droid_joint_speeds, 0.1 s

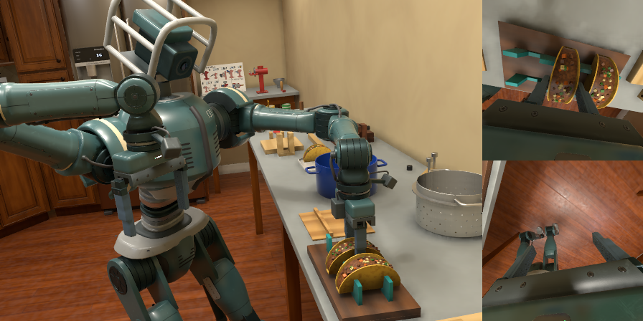R joints -8 120 29 124 -55 89 -137, 320 -302 258, 0 -1 -100, 0 -100 1, 110. L joints 87 14 -87 74 -94 91 103, 527 35 84, 1 0 -100, 68 -73 1, 50. Torso joints 408. Base. Camera 860 -709 543, -61 73 -29, 78 62 -10

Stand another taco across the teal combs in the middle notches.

[0.00, 0.00, 0.00, 0.00, 0.00, 0.00, 0.00, 0.00, 0.00, 0.00, 0.00, 0.00, 0.00, 0.00, 0.00, 0.45, 0.000, 0.000, 0.000, 0.00]
